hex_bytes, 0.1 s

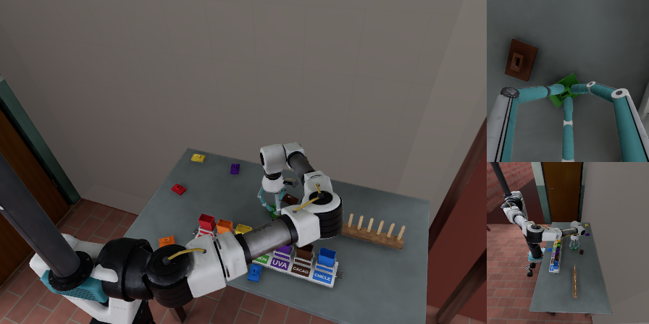R 31 1107 849, 0 100 0, -72 0 -69, 12, tips 0 -13 198, 9 6 198, -11 6 198. Base. Camera 1131, -6 70 71, 100 8 0

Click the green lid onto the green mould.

8087FF7ED800800800FFF80080C7F8800800800800800800800800800
